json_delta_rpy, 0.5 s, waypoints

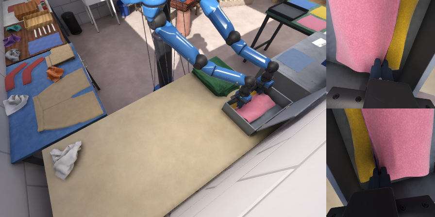R 707 -30 866, 18 -3 -98, 97 -18 18, 4. L 746 180 866, 18 -4 -98, -97 17 -18, 4. Base. Camera 773 -783 1792, -41 32 -85, 69 72 -6

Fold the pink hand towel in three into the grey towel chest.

{"right": {"position": {"x": -7.5, "y": 1.0, "z": -7.1}, "rotation": {"roll": 0.4, "pitch": 1.2, "yaw": 0.0}, "grip": 0.21}, "left": {"position": {"x": -8.5, "y": 1.4, "z": -7.0}, "rotation": {"roll": 0.6, "pitch": 1.3, "yaw": 0.0}, "grip": 0.20}, "base": {"forward": 0.0, "left": 0.1, "turn_left": 0.0}}
